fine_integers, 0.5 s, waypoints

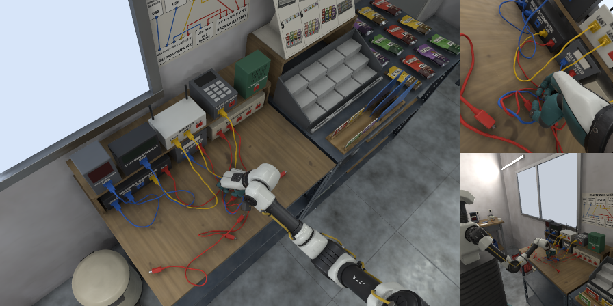R 564 -348 844, 0 -1 -100, 98 18 0, 4, tips 18 33 106, 18 60 107, 7 44 74, -10 40 66, -21 39 59. Base. Camera 327 85 1967, 26 -44 -86, -82 -57 5
56375,-34795,84368,20076,24051,-163,396,1752,3309,10606,1826,6049,10745,653,4361,7434,-986,4019,6589,-2149,3910,5944,0,0,0

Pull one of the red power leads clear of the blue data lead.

56359,-34741,84190,20074,24048,-162,413,1753,3216,10659,1785,6065,10791,649,4364,7481,-989,4022,6579,-2133,3918,5943,-6,14,-2
